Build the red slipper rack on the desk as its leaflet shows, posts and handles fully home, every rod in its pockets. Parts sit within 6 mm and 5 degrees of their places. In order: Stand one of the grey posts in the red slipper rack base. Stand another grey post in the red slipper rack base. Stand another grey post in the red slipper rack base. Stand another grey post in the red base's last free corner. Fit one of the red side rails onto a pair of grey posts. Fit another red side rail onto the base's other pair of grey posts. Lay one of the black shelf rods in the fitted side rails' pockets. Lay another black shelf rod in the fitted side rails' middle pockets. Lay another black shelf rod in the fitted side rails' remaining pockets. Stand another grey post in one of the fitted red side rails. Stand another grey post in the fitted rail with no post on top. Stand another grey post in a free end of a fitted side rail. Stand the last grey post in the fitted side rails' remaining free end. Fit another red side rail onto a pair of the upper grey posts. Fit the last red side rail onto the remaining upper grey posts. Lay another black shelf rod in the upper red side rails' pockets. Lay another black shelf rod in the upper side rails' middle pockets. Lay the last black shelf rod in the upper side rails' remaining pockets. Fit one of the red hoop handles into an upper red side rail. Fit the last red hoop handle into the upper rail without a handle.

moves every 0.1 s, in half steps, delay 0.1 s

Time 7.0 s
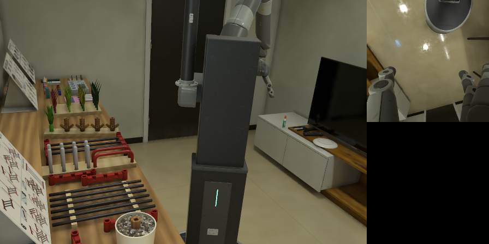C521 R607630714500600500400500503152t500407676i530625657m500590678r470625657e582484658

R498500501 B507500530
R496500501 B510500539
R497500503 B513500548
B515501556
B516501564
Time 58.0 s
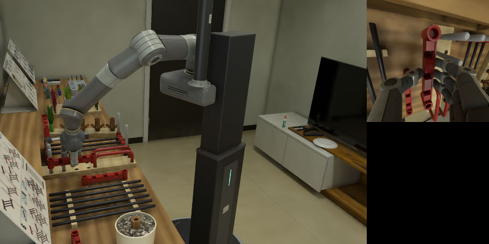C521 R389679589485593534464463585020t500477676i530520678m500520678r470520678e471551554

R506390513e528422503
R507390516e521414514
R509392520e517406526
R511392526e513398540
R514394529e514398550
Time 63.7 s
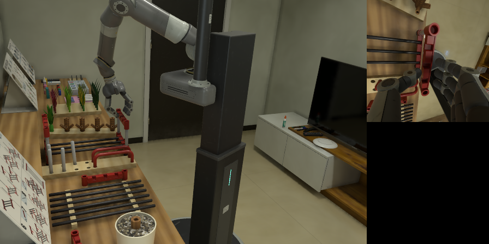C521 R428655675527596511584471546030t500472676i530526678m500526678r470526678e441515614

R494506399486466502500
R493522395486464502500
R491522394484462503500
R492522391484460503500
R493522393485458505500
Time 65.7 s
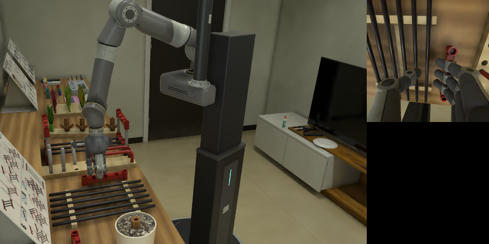C521 R421690573504600493462508592032t500472676i530526678m500527678r470526678e446525590

R501508502498500501500
hold
hold
R503512501t500503500i500496500m500496500r500496500
R503524501500498500500t500502500i500499500m500499500r500499500
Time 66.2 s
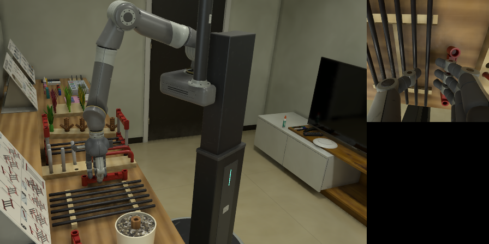C521 R421692573503600492462509592032t500472676i530526678m500526678r470526678e444528591

R502536499t500505499i500497499m500497499r500497499
R501540497t500499500i500499500m500499500r500499500
R504538499t500502500i500498500m500498500r500498500
R502528499
R500514500i500499500m500499500r500499500
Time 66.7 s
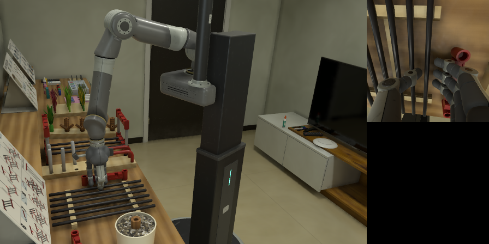C521 R422702573504600492461509592025t500475675i530523678m500523678r470523678e442536590

R500504500m500499500r500499500
Rt500501500i500499500m500499500r500499500
Rt500504499i500497499m500497499r500497499
Rt500503500i500496500m500496500r500496500
Rt500503500i500496500m500496500r500496500
Rt500503501i500496501m500496501r500496501
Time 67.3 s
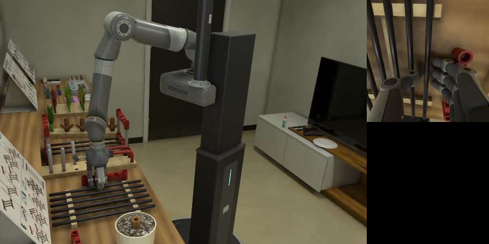C521 R421703573504600492461509592018t500478675i530519678m500519678r470519678e441538590

Rt500503500i500496500m500496500r500496500
Rt500504500i500495500m500495500r500495500
Rt500504500i500495500m500495500r500495500
Rt500499500i500495500m500495500r500495500
Rt500502499i500499499m500499499r500499499
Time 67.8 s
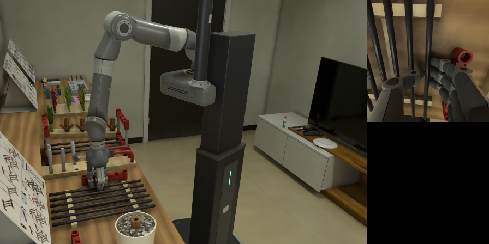C521 R421703573504600492461509592010t500481676i530514679m500514678r470514679e441538590

Rt500506498i500498499m500499499r500499499
Rt500511496i500498498m500498498r500498498
R500496500i500497498m500497498r500496498
R500482500i500495498m500495498r500495498
R501460502
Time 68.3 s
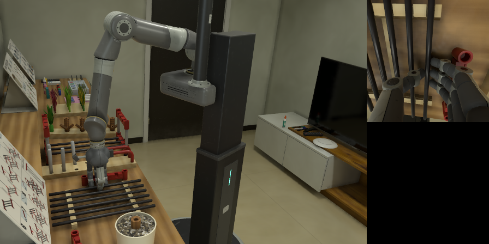C521 R422702573504600492461509592009t500482675i530514678m500514678r470514678e441538590

R499434509
R495414516
R488408533
R482412548
R477424566
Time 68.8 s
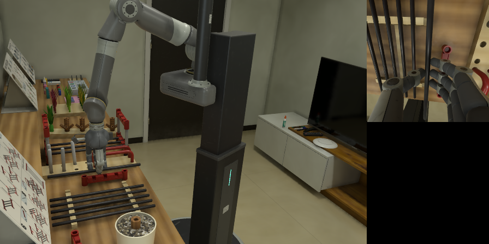C521 R420682578503600492461509592008t500482675i530514678m500514678r470514678e446521594

R473436578
R469450586
R466462591
R466468595
R466468595
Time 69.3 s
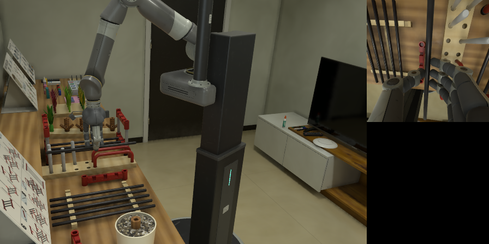C521 R411667601503600492461509592008t500482675i530514678m500514678r470514678e448507609

R467468593
R467466593
R465466593
R465468593
R467468593
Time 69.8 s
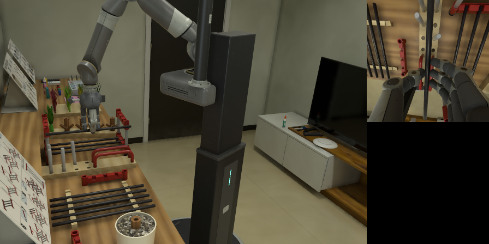C521 R402658626503600492461509592008t500482675i530514678m500514678r470514678e447503625

R467468593
R466470591
R470478583
R480502555
R492524526
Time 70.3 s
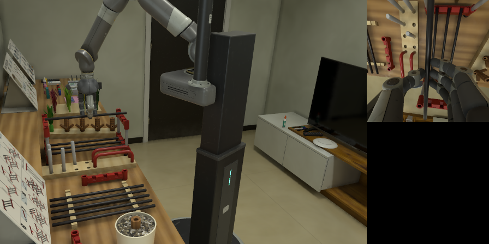C521 R393651650504600492461509592008t500482675i530514678m500514678r470514678e447502638

R497522505
hold
hold
hold
R497512499
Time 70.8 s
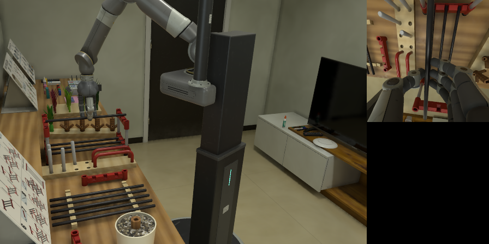C521 R393654652504600492461509592008t500482675i530514678m500514678r470514678e445505640

R497524499
R497528499
R498526501
R500524500
R500522500
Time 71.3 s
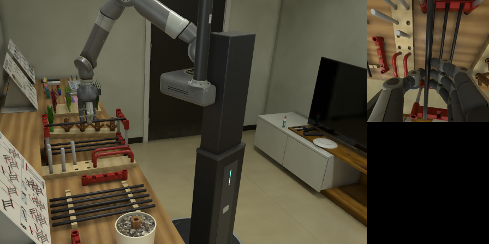C521 R392661652504600492461509592008t500482675i530514678m500514678r470514678e442509641

R500514500
hold
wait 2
R500502500t500507498i500496499m500497499r500496499
Rt500502500i500499500m500499500r500499500
Rt500499500i500501500m500501500r500501500
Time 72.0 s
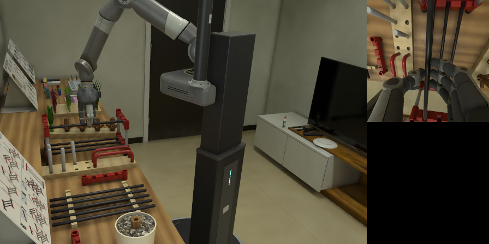C521 R392663652503600492461509592009t500482676i530514678m500514678r470514678e441511641

R500500500t500498500i500502500m500502500r500502500
R500496500t500497500i500503500m500503500r500504500
R502490499t500496500i500505500m500505500r500505500
R502476499t500496500i500506500m500505500r500505500
R504466492m500504500
R514474460r500502500
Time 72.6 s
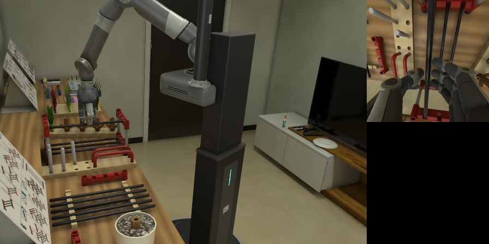C521 R392661652503600492461509592018t500478676i530519678m500519678r470519678e442509641

R526490426
R535504407497500499500m500501500
R538512404
R539516405497500499500
R538514404497500499500
